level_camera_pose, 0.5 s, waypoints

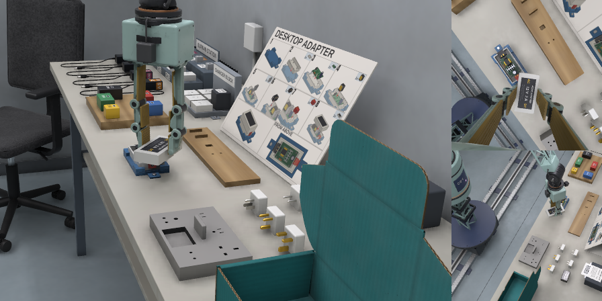R -120 432 1198, 0 100 -1, 93 -1 -36, 55. Camera 525, 1 35 94, 100 -4 0
R470608549500600499593499464055

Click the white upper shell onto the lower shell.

R462609569500600500596500528045
